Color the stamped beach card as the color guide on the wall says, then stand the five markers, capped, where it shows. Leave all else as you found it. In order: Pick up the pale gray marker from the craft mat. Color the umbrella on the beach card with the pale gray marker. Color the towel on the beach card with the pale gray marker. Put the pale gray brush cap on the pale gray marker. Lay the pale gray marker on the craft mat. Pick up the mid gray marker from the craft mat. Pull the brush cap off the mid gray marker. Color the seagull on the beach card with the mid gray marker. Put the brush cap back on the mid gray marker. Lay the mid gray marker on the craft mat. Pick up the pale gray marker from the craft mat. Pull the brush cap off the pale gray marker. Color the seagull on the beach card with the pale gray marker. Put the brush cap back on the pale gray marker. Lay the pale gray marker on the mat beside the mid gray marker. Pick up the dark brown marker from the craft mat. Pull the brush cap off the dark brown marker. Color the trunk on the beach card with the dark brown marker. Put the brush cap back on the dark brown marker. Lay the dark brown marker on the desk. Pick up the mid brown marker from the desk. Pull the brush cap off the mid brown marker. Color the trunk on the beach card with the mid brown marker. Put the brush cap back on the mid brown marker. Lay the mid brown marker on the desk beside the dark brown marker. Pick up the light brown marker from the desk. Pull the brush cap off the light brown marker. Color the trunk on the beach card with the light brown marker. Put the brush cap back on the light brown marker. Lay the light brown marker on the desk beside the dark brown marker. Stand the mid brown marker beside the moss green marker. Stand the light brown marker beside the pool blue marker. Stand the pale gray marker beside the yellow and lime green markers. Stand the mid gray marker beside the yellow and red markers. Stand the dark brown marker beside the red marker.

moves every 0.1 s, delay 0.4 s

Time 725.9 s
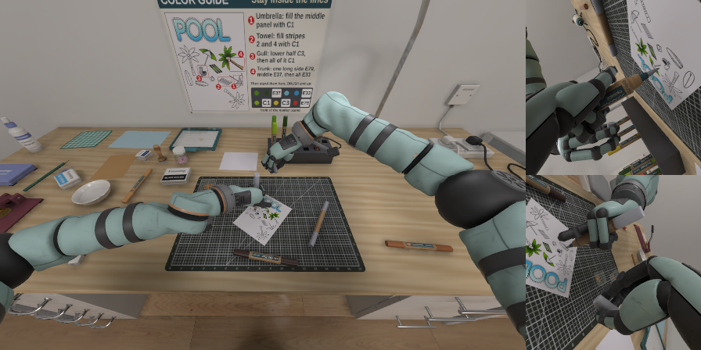C544 R508585345479595521409488461006t513528604i520546605m505547604e580553287 L497589332517536592402503517000t554419566i519461547m504462545e397571273 E500523

R500498498500500500500
hold
hold
L501501500
L502503500
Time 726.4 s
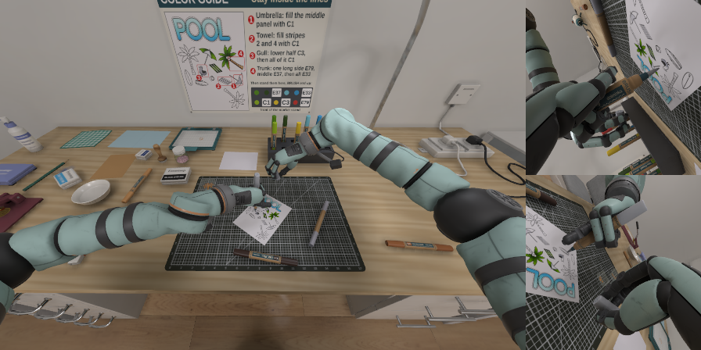C544 R510591343470595511408475472006t512528604i520546605m505547604e583559286 L497589332517536592402503517000t554419566i519461547m504462545e397571273 E500523

L502503500
L502502500
L501501499
L500500499
L500499500
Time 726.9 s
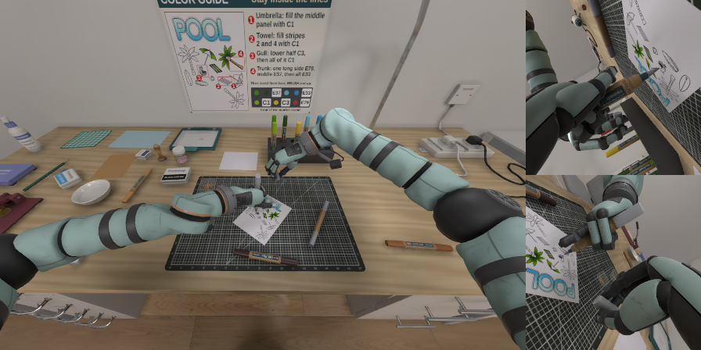C544 R510591343470595511408475472006t512528604i520546605m505547604e582559286 L497590332517536592402503517000t554419566i519461547m504462545e398572273 E500523

L500499501
L500499501
L500499501
L501498501
L502498501
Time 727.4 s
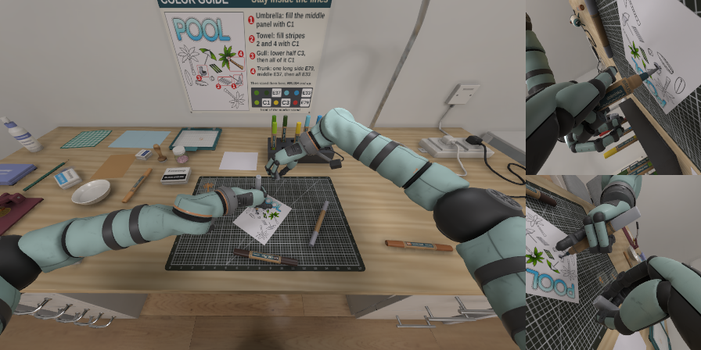C544 R510591343470595511408475472006t512528604i520546605m505547604e582559286 L498592333517536592402503517000t554419566i519461547m504462545e398573273 E500523

L502499501i501497499m501496499
L502499500m501497499
L502498500
Rt502513496 L502499500i500498499
L502499500
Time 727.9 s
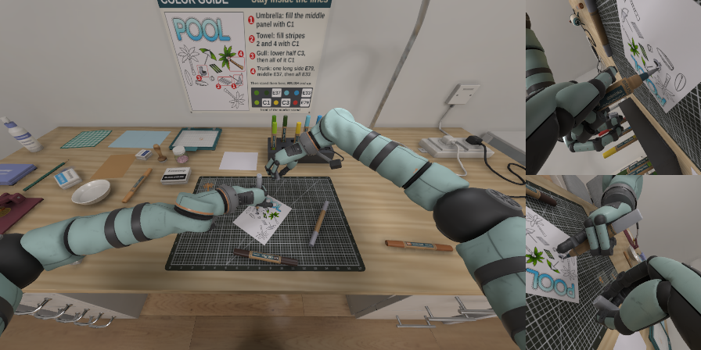C544 R510591343470595511408475472006t512528604i520546605m505547604e582559286 L498592334517537592402503517000t554419566i519461547m504462545e399572274 E500523

hold
L501499499
L501499498i501496498m500496499
L500498498
L499498498i500497499
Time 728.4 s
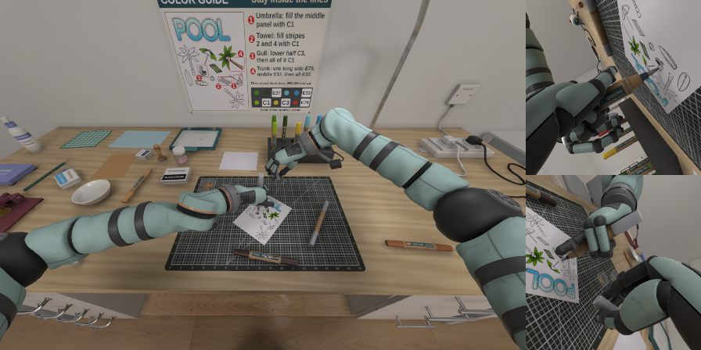C544 R510591343470595511408475472006t512528604i520546605m505547604e582559286 L499592335517537591402503517000t554419566i519461547m505462545e400572274 E500523

L498499498
L498499497i500496499
L498499497
L498499498m500495498
L498499498
